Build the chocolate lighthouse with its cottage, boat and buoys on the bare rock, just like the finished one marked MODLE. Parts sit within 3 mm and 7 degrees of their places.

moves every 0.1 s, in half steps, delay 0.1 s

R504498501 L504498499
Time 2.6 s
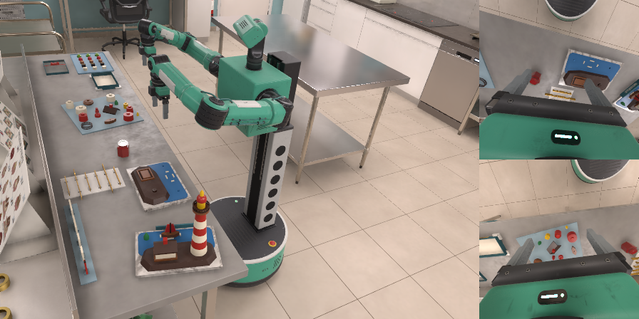C534 R399705749501600501551500414110e440689822 L433705635499600500552501415110e491663564

R504494501e497502497 L504494499
R504486501e495494497 L504486499e498490501
R504474499e495482497 L504474499e498478501
R504464499e497470497 L504464499e498466501
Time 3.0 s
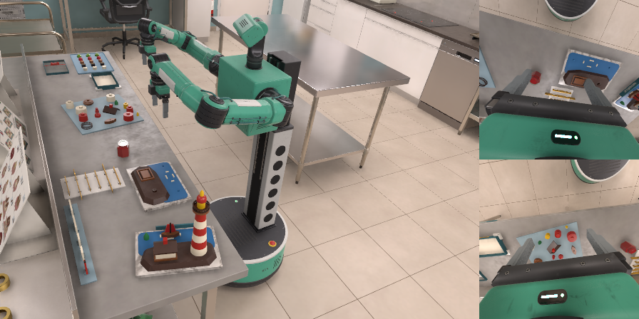C534 R399703749501600501551500414110e440688822 L433703635499600500552500415110e491662564

R504454501e492470494 L502454499e499458503
R504446501e489470493 L504446501e497456505
R503450501e492468494 L504450501e497458503
R502456499e495466497 L502456499e498460501
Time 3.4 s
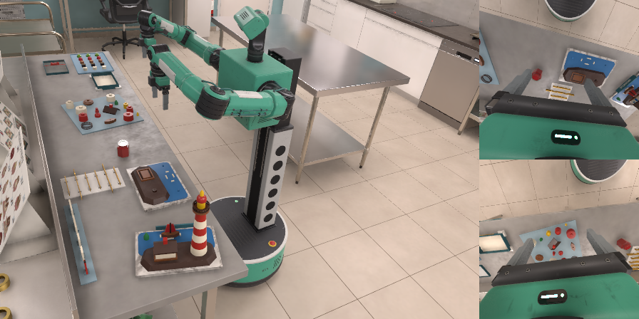C534 R399692749501600500551500414110e439680821 L433693635499600500552500415110e491653564

R504460499e497466497 L502460499e498462501
R504456499e497464497 L504458499e498462501
R504456499e497464497 L504458499e498460501
R504456499e497464497 L504458499e498460501
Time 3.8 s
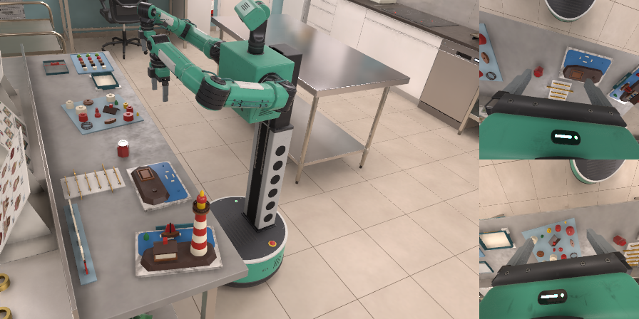C534 R399683749501600500551500414110e439671821 L433684635499600500552500415110e491644564

R504458499e497464497 L504456499e498460501
R504454501e497462497 L504454499e499458503
R504456501e497464497 L502456499e499460503
R502462499e497470497 L502464499e496466501
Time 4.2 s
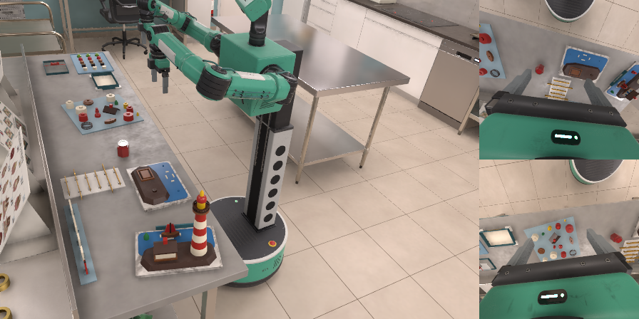C534 R399674749501600500551500414110e439662821 L433674635499600500552500415110e491634564

R502460499e495468497 L504462499e496464501
R504458499e497464497 L504458499e498460501
R504456501e497464497 L504456499e498460501
R504462501e497470497 L504462501e498464501
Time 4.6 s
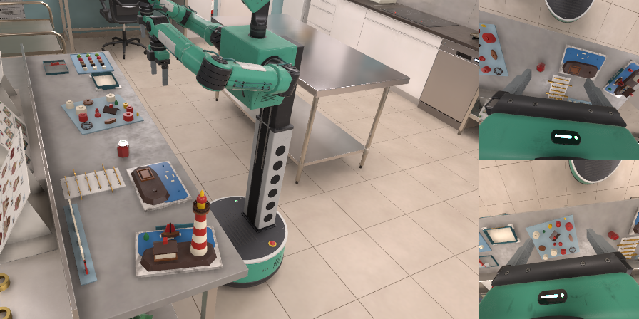C534 R399665749501600500551500414110e439653821 L432666635499600500552500415110e491625564

R504474499e503464501 L504474501e496470501
R504486499e503478501 L504488499
Re497498499
hold
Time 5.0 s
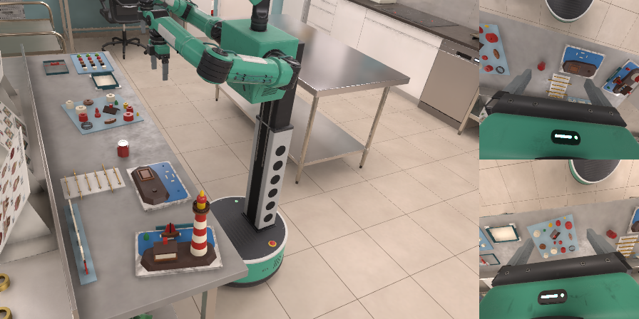C534 R399661749501600501551500414110e440645822 L433662635499600500552500415110e491619564

hold
hold
R498512494500514500493 L522498484500500500493
R491526486500528500485e482532485 L540500463500500500479
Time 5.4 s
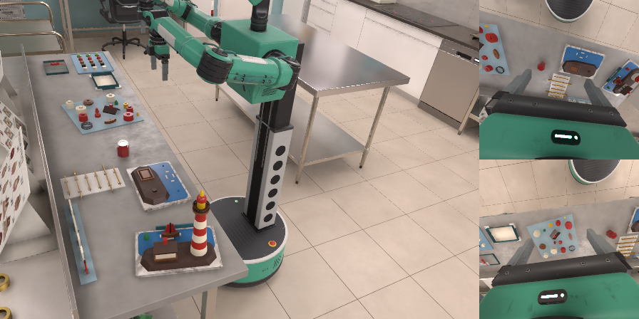C534 R398661749501600501550500414110e440645822 L433662635499600500552500415110e491619564

R487532481500534500500e478538484 L557502443
R485534480501536502493e480528486 L569502430500500500486
R485534480501536502500 L576502426
R485534482500536500492 L582502424
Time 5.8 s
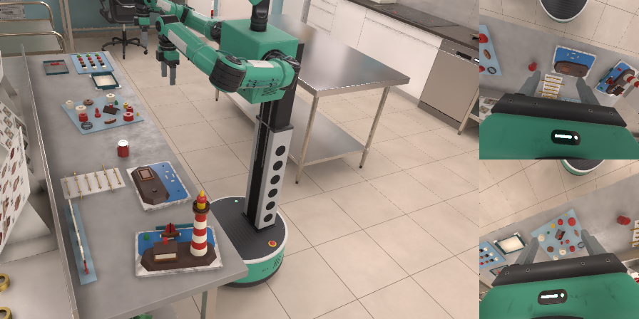C534 R394669745500600501526501403088e437650819 L445662622499600500552500415075e503621554

R486536484500536500500 L582504424501500497500
R486536484499536503494e487514487 L581504426501500497488
R485536482499536503500e487512487 L585504427
R485534482500536500500e485522486 L588504428500500500485
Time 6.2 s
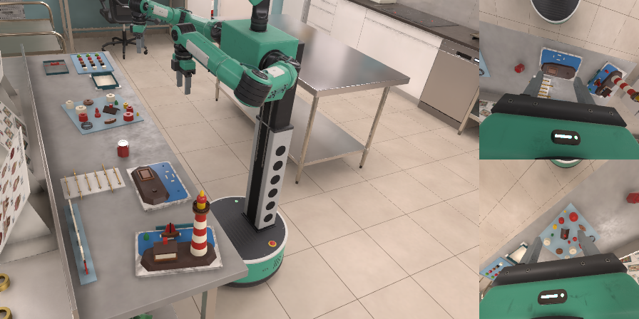C534 R390678742500600500498500400074e434655817 L463664605499600500552500415063e523625541

R485534482500536500500 L588504430
R484534482500538500500 L589504432499500498492e618520473
R484536482500536500500 L590504434e617518484
R484536482499536503493 L590504436502500499500
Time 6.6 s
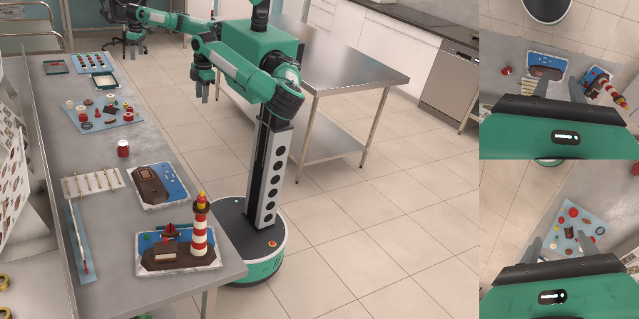C534 R386686738501600501470501404074e431659814 L482665590499600500552500415040e549630534

R484534482499538503500 L593504439
R485534482500536500492 L594504441
R485534482500536500500e485518482 L595504443
R484536482500536500492e486510484 L595504445
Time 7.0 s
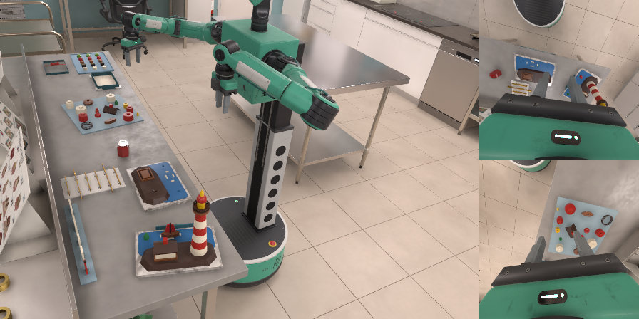C534 R382694733500600500445500416059e428665810 L502666577499600501552501415040e577636533

R484536484500536500500 L598504446
R484536484500536500492 L597504449500502500500
R484536482500536500500 L591504450
R482536483501536502495 L582504456
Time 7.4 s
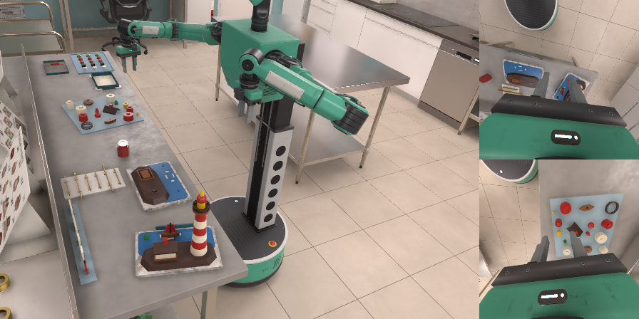C534 R378702730501600500424501435043e425668806 L523668565499600501552501414040e605643542

R482536483499536503500 L564504466
R482536483498536501500 L547502478
R482536485500538500500 L526500489
R484536484500536500500
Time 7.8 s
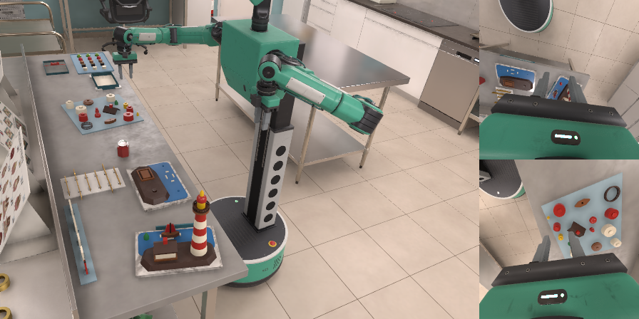C534 R374711726500600500409500459038e423674802 L536669558500600500552500414040e621647552

R482536483500536500500
R482536483500538500500
R484534482498536501500 L503498501
R484534484498536501500
